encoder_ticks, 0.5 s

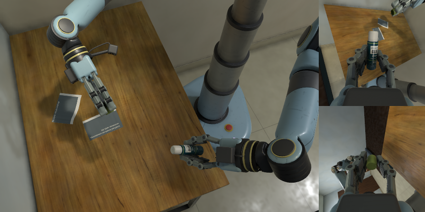R joints 10 24 85 79 -66 23, 527 -234 1013, 47 74 -49, -30 -38 -87, 23. L joints 29 -6 68 47 -89 -52, 546 3 1023, 6 -80 -60, -86 -35 37, 19. Torso joints 630. Camera 768 28 1670, -42 -19 -89, -41 91 0
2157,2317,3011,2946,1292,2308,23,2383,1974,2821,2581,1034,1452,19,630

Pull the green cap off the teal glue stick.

2017,2447,3002,3081,1525,2314,0,2386,1975,2814,2585,1035,2132,0,630
